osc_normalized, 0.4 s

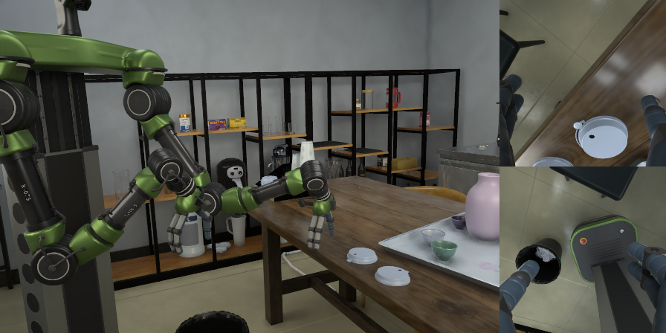R 338 86 904, 0 0 -100, -18 -98 0, 97, tips 0 -58 146, 12 56 147, -12 57 147. L 592 444 823, -1 0 -100, 8 100 0, 126, tips 0 75 145, 12 -73 146, -12 -73 147. Base. Camera 979 -685 1276, -49 85 -17, 87 49 -5

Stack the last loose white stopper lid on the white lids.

[0.000, 0.002, 0.000, 0.000, 0.000, 0.000, -0.55, 0.000, 0.000, 0.000, 0.000, 0.000, 0.000, 0.000, 0.000, 0.000, 0.487, 0.179, 0.092, -0.004, 0.000, 0.072, -1.00, 0.000, 0.000, 0.000, 0.000, 0.000, 0.000, 0.000, 0.000, 0.000, 0.000, 0.000, 0.000]
